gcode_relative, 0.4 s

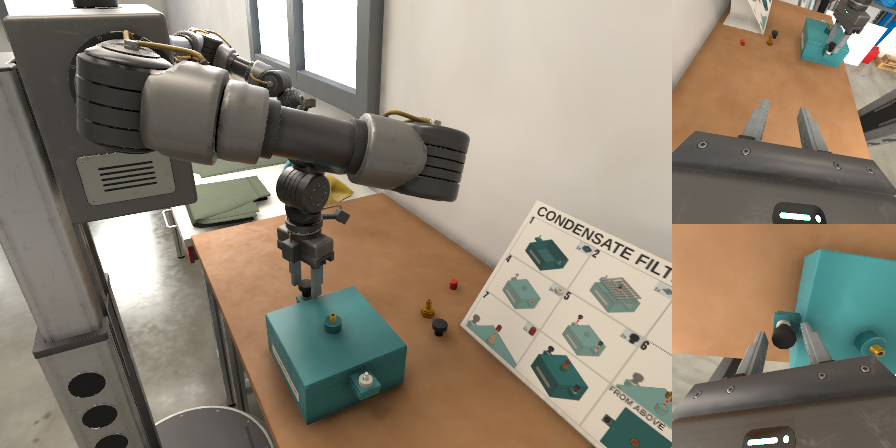R 311 -154 931, -2 -1 -100, 38 -92 0, 47. L 487 240 1035, -2 -85 -53, -100 1 1, 40. Base. Camera 81 -813 1454, 36 80 -48, 91 -41 0

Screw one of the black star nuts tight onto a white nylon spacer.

T1 G91 G1 X-0.8 Y-0.9 Z-0.2 A0.0 B0.0 C24.7 S47.5
